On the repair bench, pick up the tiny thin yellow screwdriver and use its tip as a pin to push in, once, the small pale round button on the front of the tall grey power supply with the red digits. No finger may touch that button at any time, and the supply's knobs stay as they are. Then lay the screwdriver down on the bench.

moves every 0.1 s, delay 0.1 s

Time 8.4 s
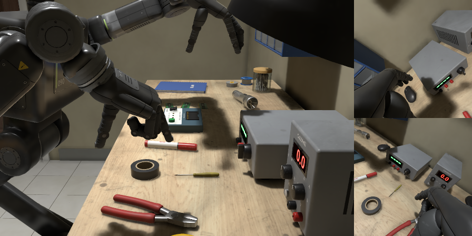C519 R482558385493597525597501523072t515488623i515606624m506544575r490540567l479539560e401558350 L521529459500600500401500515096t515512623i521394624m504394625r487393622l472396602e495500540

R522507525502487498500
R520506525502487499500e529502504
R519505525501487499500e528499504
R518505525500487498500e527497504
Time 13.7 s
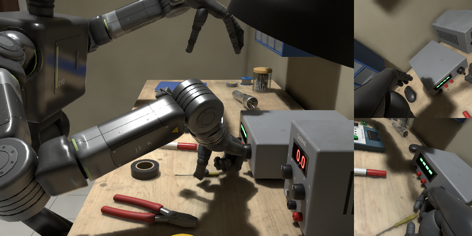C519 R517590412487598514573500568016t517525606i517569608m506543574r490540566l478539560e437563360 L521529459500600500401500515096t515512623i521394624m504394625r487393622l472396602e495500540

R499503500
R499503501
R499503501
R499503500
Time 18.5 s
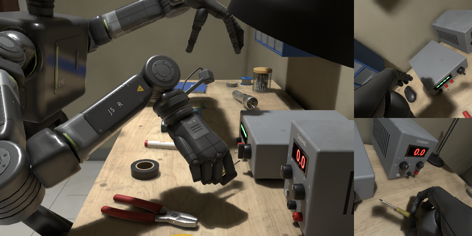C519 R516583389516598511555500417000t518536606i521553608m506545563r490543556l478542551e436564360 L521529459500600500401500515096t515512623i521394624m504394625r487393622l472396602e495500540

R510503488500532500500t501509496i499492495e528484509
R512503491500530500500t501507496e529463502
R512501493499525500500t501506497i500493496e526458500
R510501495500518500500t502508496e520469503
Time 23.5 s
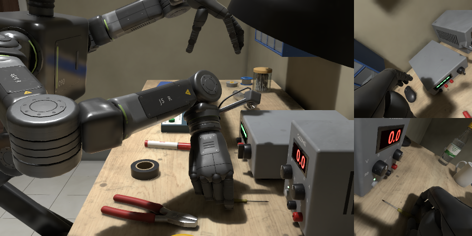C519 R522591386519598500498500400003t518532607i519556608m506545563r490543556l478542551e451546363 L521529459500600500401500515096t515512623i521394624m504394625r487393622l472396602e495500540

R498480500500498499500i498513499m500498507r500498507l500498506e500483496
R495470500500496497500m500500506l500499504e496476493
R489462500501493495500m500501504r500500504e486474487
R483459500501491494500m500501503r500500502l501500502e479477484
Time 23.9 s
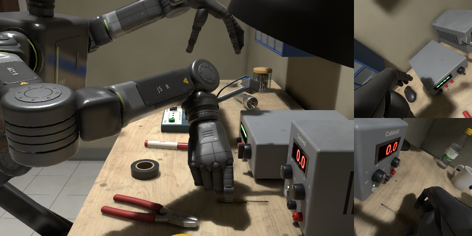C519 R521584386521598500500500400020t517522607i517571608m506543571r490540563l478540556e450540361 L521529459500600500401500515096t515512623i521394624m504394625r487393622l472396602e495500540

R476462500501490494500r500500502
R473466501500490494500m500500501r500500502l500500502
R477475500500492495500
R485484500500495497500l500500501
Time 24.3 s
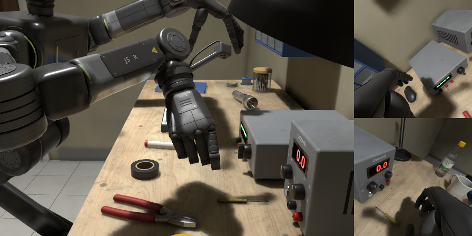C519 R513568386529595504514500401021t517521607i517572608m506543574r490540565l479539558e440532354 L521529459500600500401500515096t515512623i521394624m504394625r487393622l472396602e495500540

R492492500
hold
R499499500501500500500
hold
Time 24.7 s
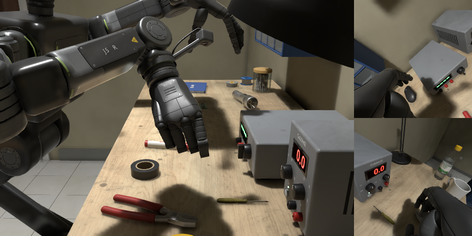C519 R509564386532595506518500402021t517521607i517572608m506543574r490540566l478539559e436531352 L521529459500600500401500515096t515512623i521394624m504394625r487393622l472396602e495500540

hold
hold
hold
hold
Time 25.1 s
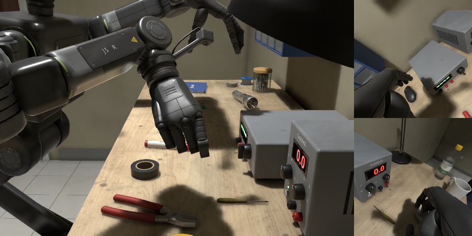C519 R509564386532595507518501402021t517521607i517572608m506543574r490540566l478539559e436531352 L521529459500600500401500515096t515512623i521394624m504394625r487393622l472396602e495500540

hold
hold
hold
hold
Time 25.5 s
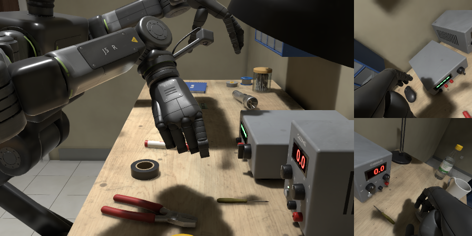C519 R509564386532595507518501402021t517521607i517572608m506543574r490540566l478539559e436531352 L521529459500600500401500515096t515512623i521394624m504394625r487393622l472396602e495500540

hold
hold
hold
hold
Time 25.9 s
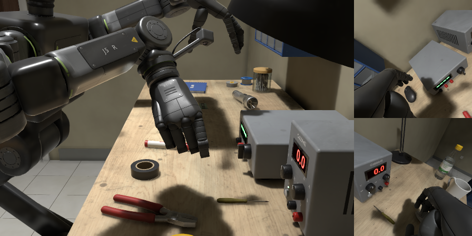C519 R509564386532595507518501402021t517521607i517572608m506543574r490540566l478539559e436531352 L521529459500600500401500515096t515512623i521394624m504394625r487393622l472396602e495500540

done
